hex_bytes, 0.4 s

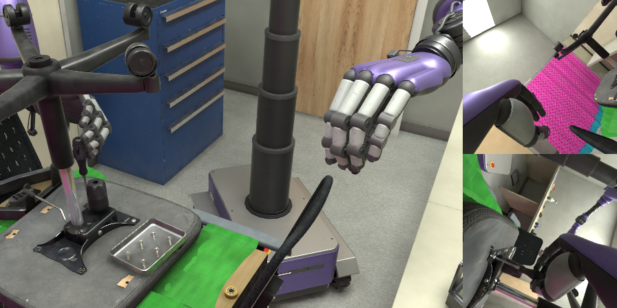R -383 699 1154, 28 22 -94, 96 -10 26, 26, tips 26 55 217, 36 106 219, 7 109 219, -22 104 213, -48 107 191. L 226 482 796, -34 83 -43, 74 53 43, 30, tips 26 -54 218, 37 -110 219, 7 -110 219, -22 -111 213, -48 -115 191. Camera 1605, 1 52 86, 100 -2 0

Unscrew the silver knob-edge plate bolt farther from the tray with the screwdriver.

7808187E88837FA80EEE5800800800800800800800800800800800800800800800800800800800800800D25800800800800800800800800800800800800800800800
